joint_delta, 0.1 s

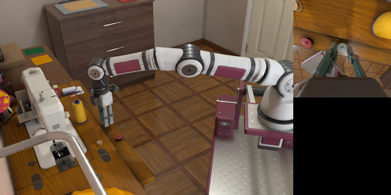R joints 71 70 -19 33 18 79 -50, 522 -709 37, -1 0 -100, -51 -86 1, 28. Torso joints 254. Camera 1448 -226 795, -80 -25 -54, -27 96 -5

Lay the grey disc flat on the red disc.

R478448498557495499505472
